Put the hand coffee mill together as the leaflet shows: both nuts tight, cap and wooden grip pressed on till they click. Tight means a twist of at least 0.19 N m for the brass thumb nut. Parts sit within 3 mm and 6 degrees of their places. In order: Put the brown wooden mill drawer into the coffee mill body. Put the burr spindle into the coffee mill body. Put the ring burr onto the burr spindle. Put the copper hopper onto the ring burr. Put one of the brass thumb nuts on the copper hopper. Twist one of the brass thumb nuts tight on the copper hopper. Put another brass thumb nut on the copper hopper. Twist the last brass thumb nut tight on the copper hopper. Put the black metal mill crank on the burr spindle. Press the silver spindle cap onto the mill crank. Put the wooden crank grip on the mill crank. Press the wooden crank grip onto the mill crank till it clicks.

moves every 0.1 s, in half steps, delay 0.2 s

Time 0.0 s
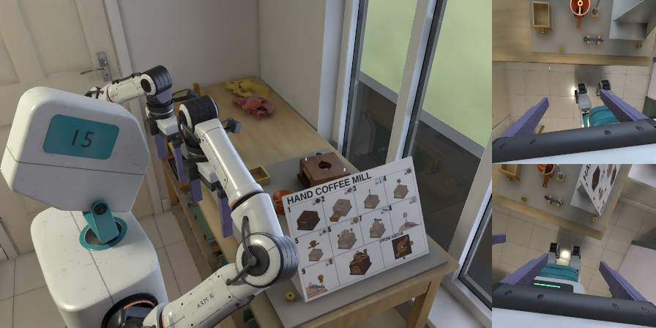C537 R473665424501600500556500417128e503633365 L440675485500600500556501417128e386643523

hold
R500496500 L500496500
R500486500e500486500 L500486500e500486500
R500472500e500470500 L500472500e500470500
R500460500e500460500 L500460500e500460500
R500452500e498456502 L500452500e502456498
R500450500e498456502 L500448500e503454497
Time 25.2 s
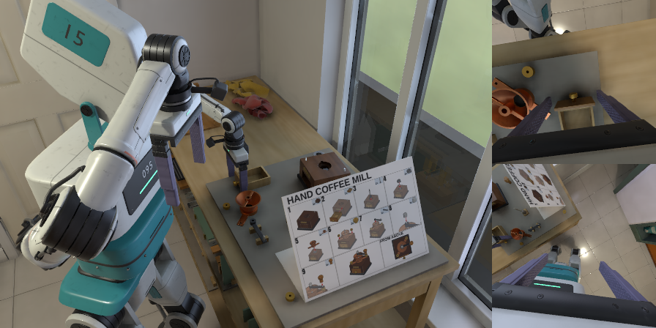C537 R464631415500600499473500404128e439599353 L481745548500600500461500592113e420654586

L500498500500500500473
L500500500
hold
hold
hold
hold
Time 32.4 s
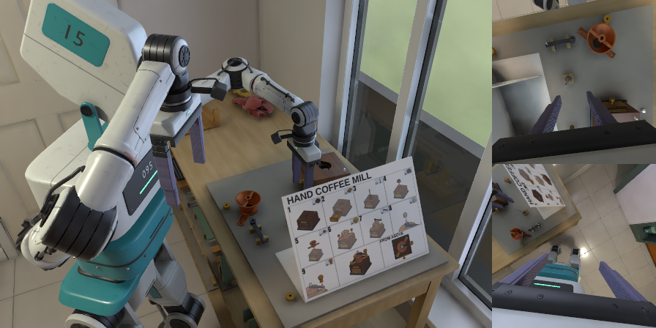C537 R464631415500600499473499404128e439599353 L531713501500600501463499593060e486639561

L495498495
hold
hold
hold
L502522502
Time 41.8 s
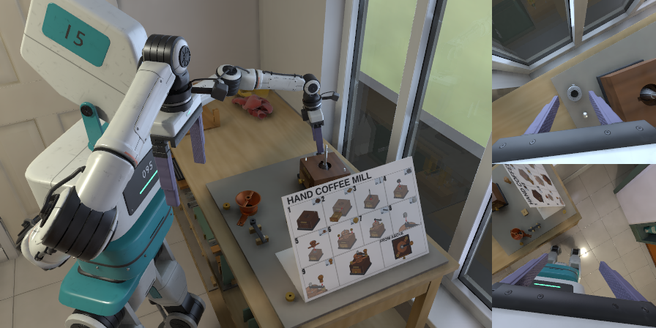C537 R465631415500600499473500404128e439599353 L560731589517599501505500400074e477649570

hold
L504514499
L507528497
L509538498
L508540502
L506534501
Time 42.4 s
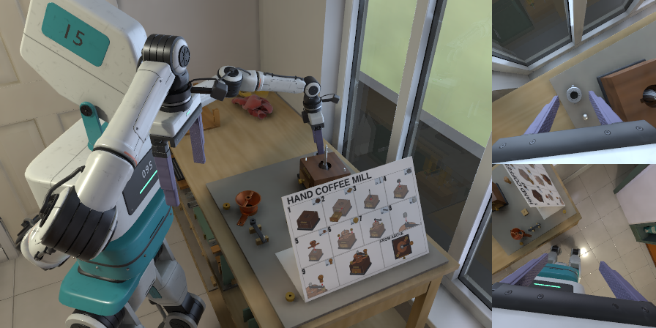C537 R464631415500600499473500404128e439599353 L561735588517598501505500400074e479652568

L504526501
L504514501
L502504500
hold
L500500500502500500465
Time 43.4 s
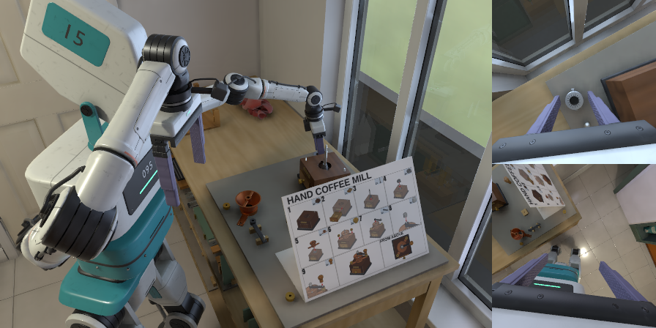C537 R464631415500600499473500404128e439599353 L562743588517599502505501400058e482655565

hold
L498500500500500500493
hold
L500500500
hold
hold
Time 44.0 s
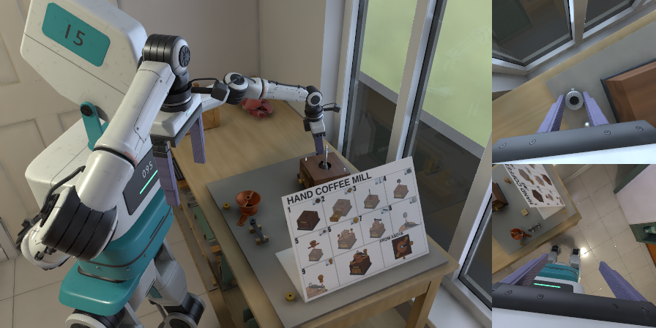C537 R464631415500600499473500404128e439599353 L562743588517599502505501400046e482655565

L500474498500502500500
L499446494500506500500
L500420480498518500500
L498410463498532500500
L498414453500542500500e483464513
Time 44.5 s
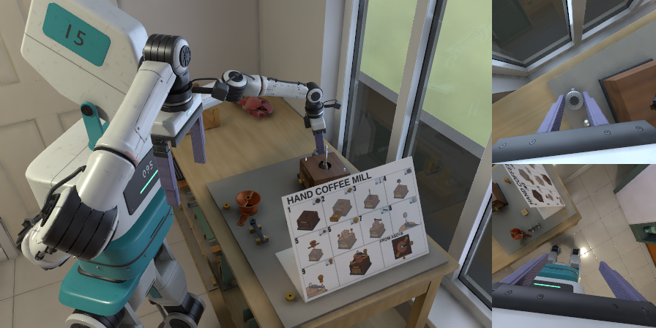C537 R465631415500600499473499404128e439599353 L562737588517599501503501400046e480652567

L497424448500548500500
L498432444500550500500
L495440446500550502500
L495444446500548502500
L498446444500548500500
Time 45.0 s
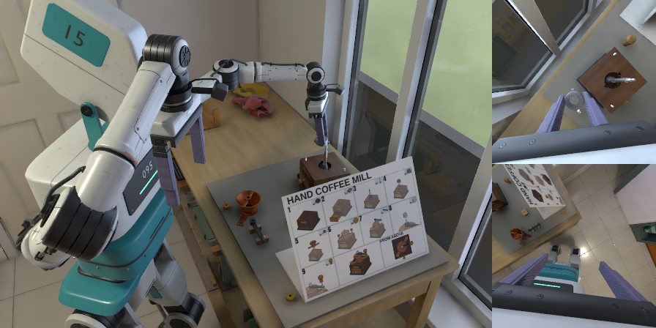C537 R465631415500600499473499404128e439599353 L562715575517598495464501407046e476644571

L498448444498550500500
L495450446498550500500
L495452446500548500500
L497454446500548500500e516478481
L496464450500546500500e516478481
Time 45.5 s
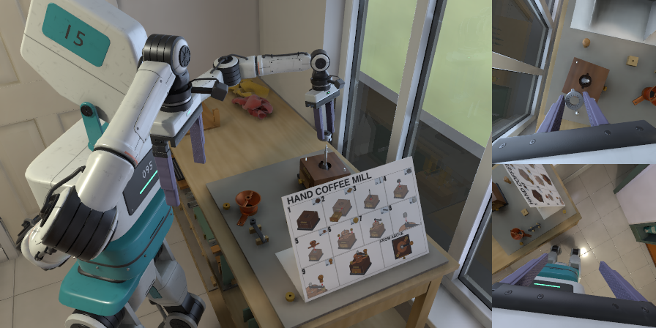C537 R465631415500600499473499404128e439599353 L561700560512598487425500434046e478641569

L497474456500542500500
L497496467500532500500
L497518477500520500500
L498544489500510500500
L500562498
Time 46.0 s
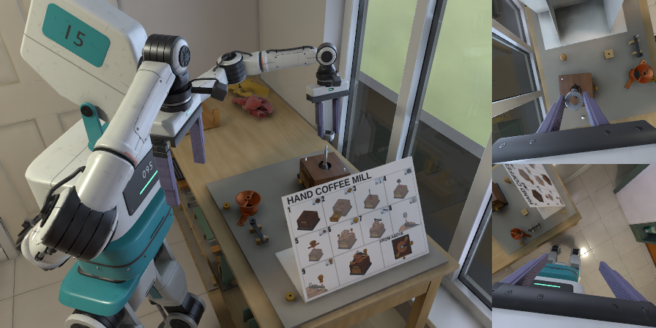C537 R464631414500600499473500404128e439599354 L560693547505599484404500471046e482637564

L500570500
L500568500
L500558500
L498544502
L498524502
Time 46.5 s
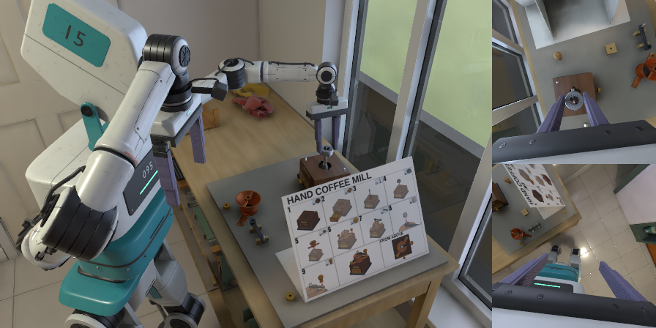C537 R465631415500600499473500404128e439599353 L560709546505599484404500473046e482642565

L500506500
hold
hold
hold
L500506500
L500514500500502500500
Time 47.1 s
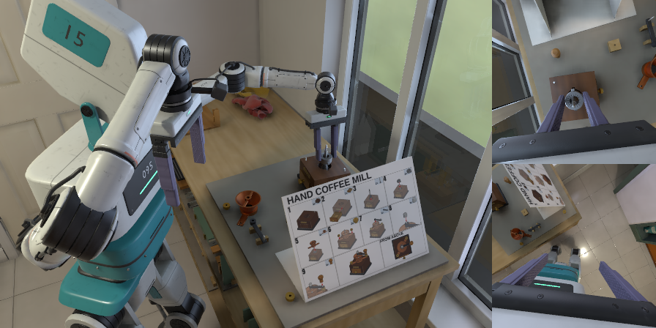C537 R465631415500600499473500404128e439599353 L560716546505599484404500473046e481645566

L500518500
L500516498e500496498
L498516498
L500518500
L500520502
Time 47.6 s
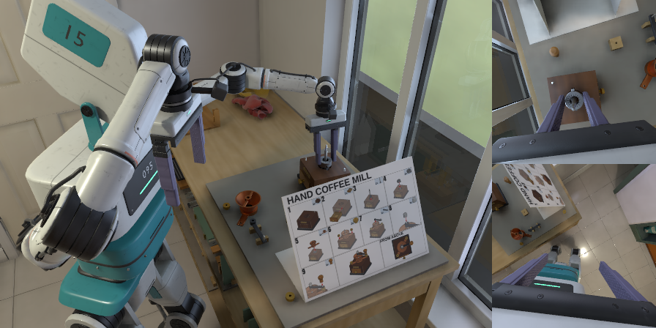C537 R465631415500600499473500404128e439599353 L560720546505599484403500474046e482645565

L500516500
L500508500
hold
hold
L500500500500500500516
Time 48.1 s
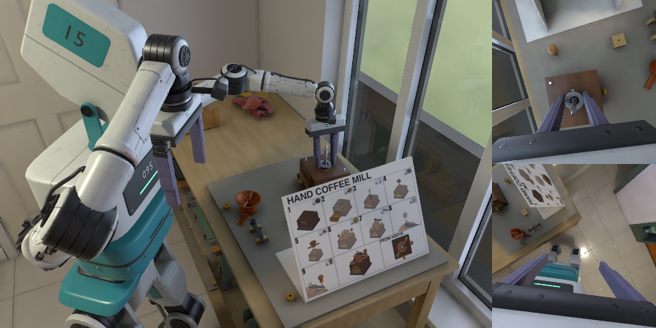C537 R464631415500600499473500404128e439599354 L560724546505599484403500474046e482646565

hold
hold
hold
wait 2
L498486500
L498460500
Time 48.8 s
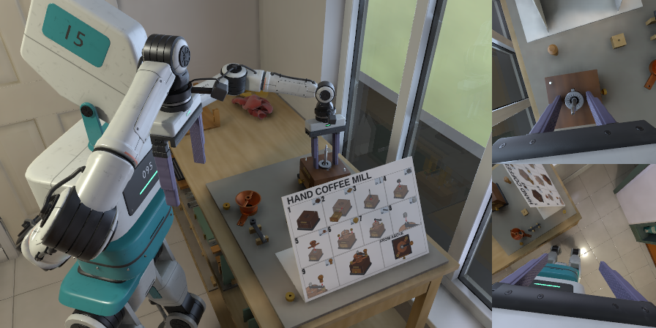C537 R464631415500600499473500404128e439599354 L560724546505599484403500474062e482646565

L500430500
L500410500
L495412495500504500500
L487434485500508500500
L471464465500518502500
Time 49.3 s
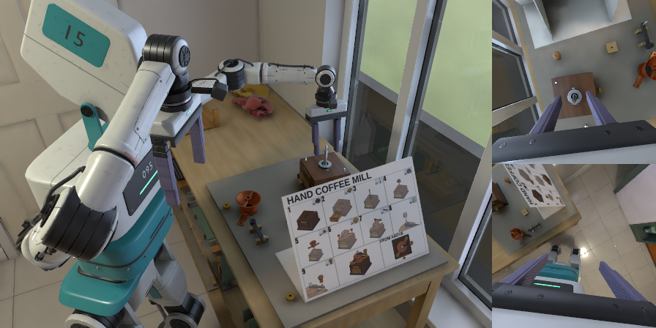C537 R464631415500600499473500404128e439599354 L559707546505598483403501474062e481643566

L449492442500532502500e480492516
L433512429500540500540
L426526425500544500540
L420534432500546502540
L414538443498548502540
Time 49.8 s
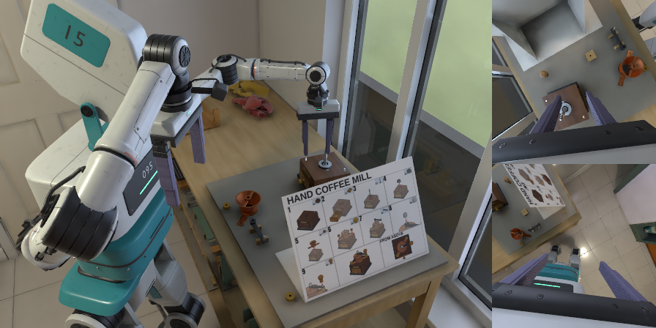C537 R464631415500600499473500404128e439599354 L545703530500599484400501505062e475641570

L405538455498548502533
L399538466500548502500
L399538476500546502500
L397538484500546502500
L396536490498546502500
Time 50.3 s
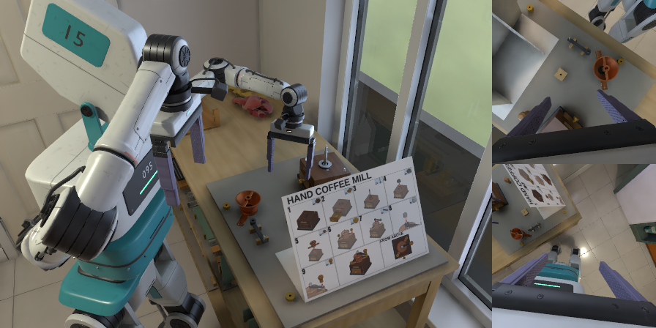C537 R464631415500600499473500404128e439599354 L522713519493599485410500544116e468645576

L395536496500544502500
L410530499500538502500
L434522500500528502500
L459514501500516502500
L484506501500506502500
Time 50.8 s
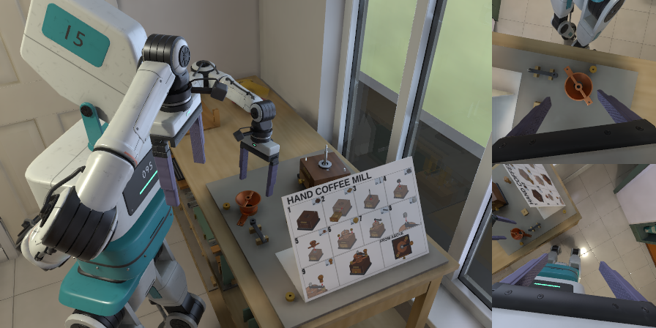C537 R464631415500600499473500404128e439599354 L494722517487599489436500577116e455650582

L498500500500502502500
hold
L500500500
hold
hold
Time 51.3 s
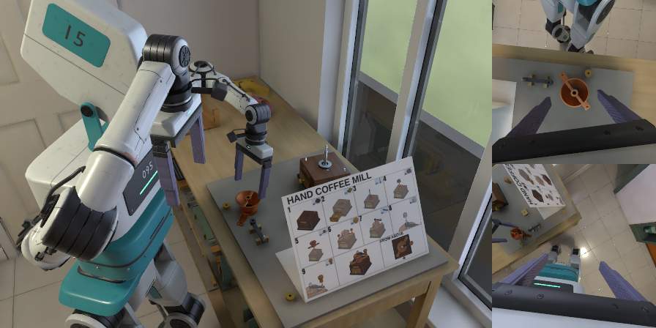C537 R464631415500600499473500404128e439599353 L492723517486598489438500579116e454650583

hold
L498518500
L496536499
L492546498
L493548496
L495542495
L497532495
